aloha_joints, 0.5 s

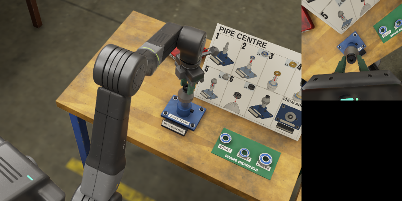R joints 0 32 77 0 70 36, 572 -63 165, 0 0 -100, -59 -81 0, 35. Torso joints 425. Base. Camera -270 -323 1266, 54 25 -81, 44 -90 1
[-0.005, 0.563, 1.348, -0.004, 1.229, 0.636, 0.32, 0.425, 0.000, 0.000, 0.000]

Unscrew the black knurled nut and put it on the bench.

[-0.005, 0.563, 1.346, -0.005, 1.231, 1.710, 0.32, 0.425, 0.000, 0.000, 0.000]
